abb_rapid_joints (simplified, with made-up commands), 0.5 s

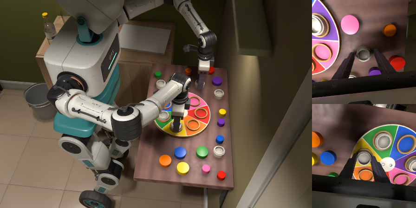R joints 109 25 -110 101 -75 76 -116, 440 -90 40, 0 0 -100, -11 99 0, 45. L joints 107 36 -115 90 104 -76 57, 505 196 24, -1 0 -100, -12 99 0, 64. Torso joints 357. Base. Camera 527 -854 1094, -14 62 -77, 97 22 0
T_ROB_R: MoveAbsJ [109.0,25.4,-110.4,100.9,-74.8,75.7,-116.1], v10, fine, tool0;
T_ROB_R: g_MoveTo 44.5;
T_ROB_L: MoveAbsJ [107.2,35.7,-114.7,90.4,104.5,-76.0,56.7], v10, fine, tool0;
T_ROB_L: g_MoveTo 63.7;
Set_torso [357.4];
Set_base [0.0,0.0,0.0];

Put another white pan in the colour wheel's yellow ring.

T_ROB_R: g_MoveTo 57.5;
T_ROB_L: g_MoveTo 38.7;
